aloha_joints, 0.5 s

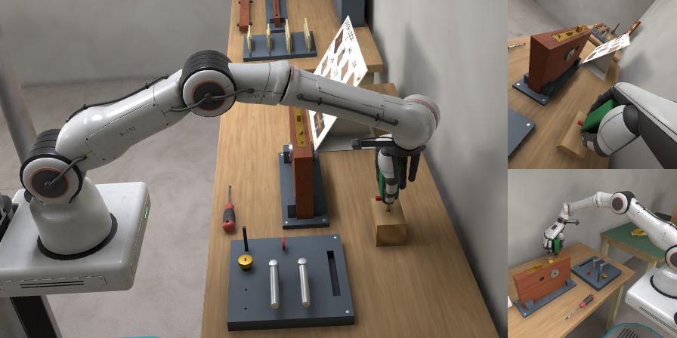R joints -3 59 54 14 81 -123, 761 161 133, 1 -5 -100, 3 100 -5, 36, tips 22 41 176, 29 97 178, 6 98 178, -17 91 173, -39 94 155. Torso joints 566. Base. Camera 503 -978 1021, -4 82 -57, 100 0 -8
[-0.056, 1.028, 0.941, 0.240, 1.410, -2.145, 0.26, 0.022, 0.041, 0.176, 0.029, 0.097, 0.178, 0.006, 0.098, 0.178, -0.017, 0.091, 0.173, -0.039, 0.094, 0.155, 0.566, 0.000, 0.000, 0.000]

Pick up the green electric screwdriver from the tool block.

[-0.058, 0.946, 0.895, 0.167, 1.533, -2.107, 0.15, 0.026, 0.081, 0.160, 0.029, 0.069, 0.170, 0.006, 0.082, 0.173, -0.017, 0.090, 0.173, -0.039, 0.092, 0.155, 0.567, 0.000, 0.000, 0.000]
